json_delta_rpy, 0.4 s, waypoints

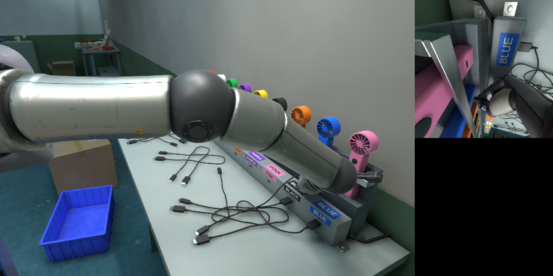R 681 -227 921, 74 67 0, -16 18 -97, 0, tips 4 37 102, 13 50 107, 6 37 53, -9 36 47. Base. Camera 170 -573 1269, 45 78 -43, 87 -49 1

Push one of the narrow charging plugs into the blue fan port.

{"arm": {"position": {"x": 8.4, "y": 2.1, "z": 5.7}, "rotation": {"roll": -5.8, "pitch": -0.6, "yaw": 0.0}, "thumb": {"thumb_x": 10.3, "thumb_y": 17.2, "thumb_z": -7.5}, "index": {"index_x": 5.7, "index_y": -26.4, "index_z": -12.0}, "middle": {"middle_x": 0.0, "middle_y": 0.0, "middle_z": -0.1}}}
